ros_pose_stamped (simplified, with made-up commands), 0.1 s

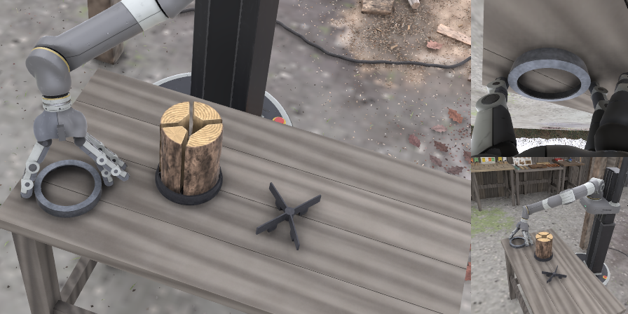R 745 135 24, 31 37 -87, -77 64 0, 152, tips 0 -92 176, 30 125 157, 0 89 178, -30 123 159. Camera 1458 968 1369, -57 -33 -75, -58 81 8
pose: {position: {x: 0.7455, y: 0.1347, z: 0.0238}, orientation: {x: -0.410, y: 0.877, z: 0.105, w: 0.227}}
gripper: {position: 0.1523}
thumb: {thumb_x: 0.0000, thumb_y: -0.0916, thumb_z: 0.1760}
index: {index_x: 0.0303, index_y: 0.1246, index_z: 0.1570}
middle: {middle_x: 0.0000, middle_y: 0.0892, middle_z: 0.1784}
ring: {ring_x: -0.0303, ring_y: 0.1226, ring_z: 0.1589}

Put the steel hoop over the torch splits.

pose: {position: {x: 0.7454, y: 0.1348, z: 0.0240}, orientation: {x: -0.410, y: 0.877, z: 0.105, w: 0.228}}
gripper: {position: 0.1454}
thumb: {thumb_x: 0.0000, thumb_y: -0.0847, thumb_z: 0.1762}
index: {index_x: 0.0303, index_y: 0.1245, index_z: 0.1572}
middle: {middle_x: 0.0000, middle_y: 0.0822, middle_z: 0.1785}
ring: {ring_x: -0.0303, ring_y: 0.1252, ring_z: 0.1564}
